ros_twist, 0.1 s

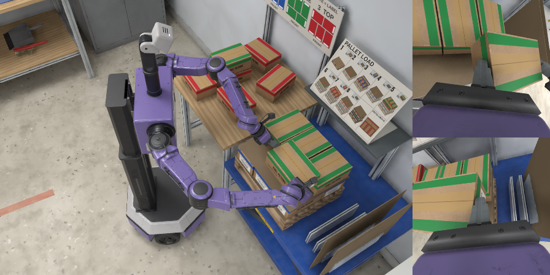R 683 -418 281, 60 53 -60, 57 -81 -14, 0. L 591 -206 279, 69 -20 -70, 11 -92 38, 0. Base. Camera 213 -1191 1705, 3 60 -80, 100 -7 -2

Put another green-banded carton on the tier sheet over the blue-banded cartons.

right_twist: {linear: {x: 0.000, y: 0.000, z: 0.000}, angular: {x: 0.02, y: 0.02, z: 0.02}}
right_gripper: {position: 0.000}
left_twist: {linear: {x: 0.000, y: 0.000, z: 0.000}, angular: {x: 0.00, y: 0.00, z: 0.00}}
left_gripper: {position: 0.000}
cmd_vel: {linear: {x: 0.000, y: 0.000}, angular: {z: 0.00}}
